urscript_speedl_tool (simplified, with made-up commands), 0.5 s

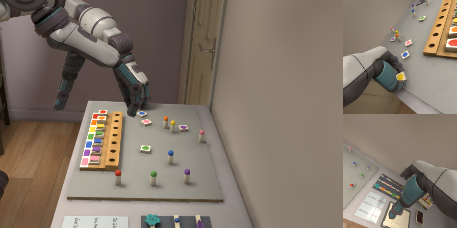R -126 333 704, 0 100 0, 100 0 7, 119, tips 21 -14 152, 30 130 154, 6 130 155. L -99 690 1501, 0 100 1, -80 0 60, 29, tips 21 -30 153, 33 -79 155, 9 -80 154. Base. Camera 722, 3 44 90, 100 -8 0

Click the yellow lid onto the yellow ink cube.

right: speedl(in_tool([0.000, 0.000, 0.000, 0.00, 0.00, 0.00]), a=5)
right: rq_move(0)
right: set_thumb([0.000, 0.000, 0.000])
right: set_index([0.000, 0.000, 0.000])
right: set_middle([0.000, 0.000, 0.000])
left: speedl(in_tool([0.140, -0.036, -0.051, -0.01, 0.01, -0.38]), a=5)
left: rq_move(227)
left: set_thumb([0.000, 0.000, 0.000])
left: set_index([0.001, 0.002, 0.000])
left: set_middle([0.000, 0.000, 0.000])
set_base([0.000, 0.000, 0.000])
